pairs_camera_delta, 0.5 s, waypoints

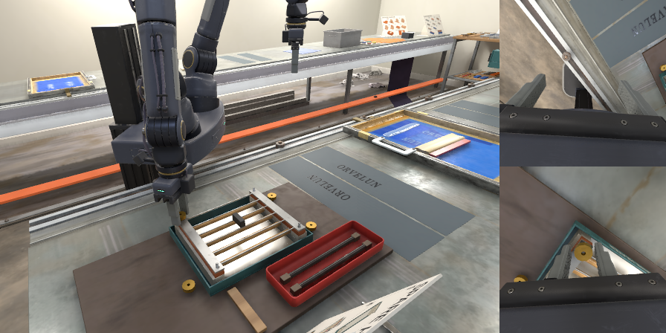R -172 120 769, 3 88 48, 28 -47 84, 35. L 156 -349 1075, 3 88 48, -13 48 -87, 110. Base. Camera 544, -3 -88 -48

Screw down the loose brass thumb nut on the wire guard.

R: position x=+0 y=-1 z=+1 rotation rx=-1.5 ry=-47.5 rz=-25.8 grip=-1 | L: position x=+0 y=+0 z=+0 rotation rx=-0.1 ry=+0.0 rz=+0.0 | base forward=+0 left=+0 turn_left=+0.0
